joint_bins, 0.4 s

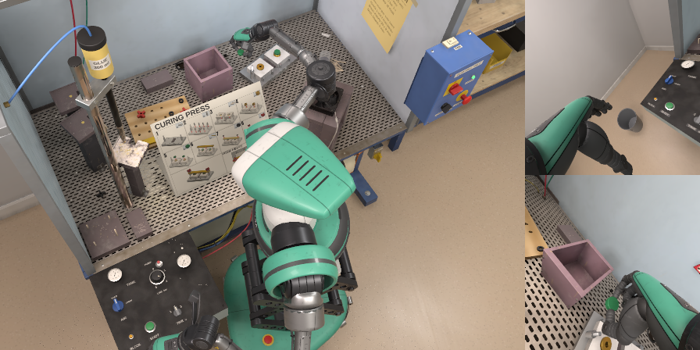R joints 94 139 -98 77 106 -44 -19, 49 -809 165, 1 -2 -100, 65 -76 2, 11, tips 17 28 106, 17 64 108, 6 45 63, -10 43 56, -22 41 51. L joints 12 54 18 137 56 -99 29, 410 314 254, 0 0 -100, -100 0 0, 96, tips 15 12 123, 21 -106 124, 4 -106 125, -13 -107 122, -28 -104 102. Torso joints 244. Base. Camera 279 691 1758, -12 -50 -86, -99 17 4

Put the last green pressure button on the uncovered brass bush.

165 126 107 79 138 123 76 0 128 128 128 128 128 128 128 128 128 128 128 128 128 128 128 128 128 128 128 128 128 128 255 128 128 128 128 128 128 128 128 128 128 128 128 128 128 128 128 128 128 128
